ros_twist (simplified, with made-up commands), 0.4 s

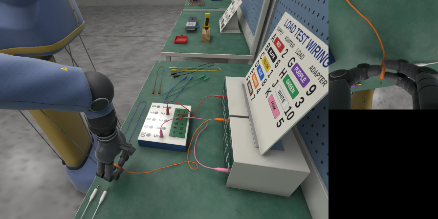R 439 -550 841, -3 2 -100, -42 -91 -1, 4, tips 0 -15 158, 15 11 160, -15 12 160. Base. Camera 640 -906 1416, -5 76 -65, 100 2 -5

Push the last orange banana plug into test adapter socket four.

twist: {linear: {x: 0.091, y: 0.015, z: 0.082}, angular: {x: -0.12, y: -0.12, z: -1.49}}
gripper: {position: 0.000}
thumb: {thumb_x: 0.000, thumb_y: 0.000, thumb_z: 0.000}
index: {index_x: 0.000, index_y: 0.000, index_z: 0.000}
middle: {middle_x: 0.000, middle_y: 0.000, middle_z: 0.000}
cmd_vel: {linear: {x: 0.000, y: 0.000}, angular: {z: 0.000}}
